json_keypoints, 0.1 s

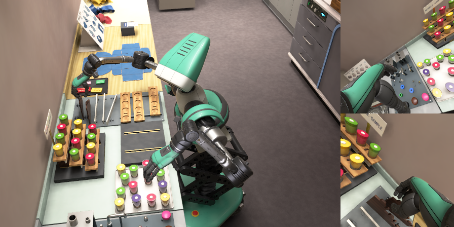R 621 -288 173, 0 -1 -100, 99 11 0, 20, tips 15 29 124, 21 64 125, 4 64 125, -12 65 122, -28 67 109. L 344 488 312, 0 0 -100, -100 0 0, 96, tips 15 12 123, 21 -106 124, 4 -106 125, -13 -107 122, -28 -104 102. Base. Camera 510 1339 1297, -18 -75 -63, -97 25 -2
{"right": {"points": [620.6, -287.0, 293.4, 601.0, -290.0, 173.4, 640.6, -285.7, 173.5], "thumb": [14.5, 29.3, 123.9], "index": [21.0, 64.3, 125.2], "middle": [4.0, 63.9, 125.2], "ring": [-12.5, 65.2, 121.8], "little": [-27.5, 67.0, 109.3]}, "left": {"points": [344.1, 488.3, 432.1, 286.1, 488.2, 312.1, 402.1, 488.1, 312.1], "thumb": [15.0, 12.0, 123.1], "index": [21.1, -105.7, 124.2], "middle": [4.0, -106.2, 125.3], "ring": [-12.6, -106.9, 121.5], "little": [-28.2, -104.4, 102.2]}, "base": [0.0, 0.0, 0.000]}

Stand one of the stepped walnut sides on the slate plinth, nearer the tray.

{"right": {"points": [635.9, -339.7, 289.0, 616.5, -343.0, 169.0, 655.8, -338.0, 169.1], "thumb": [14.6, 29.0, 124.0], "index": [21.0, 64.1, 125.0], "ring": [-12.5, 65.1, 121.8], "little": [-27.4, 66.5, 109.4]}, "base": [-0.1, 0.0, 0.000]}
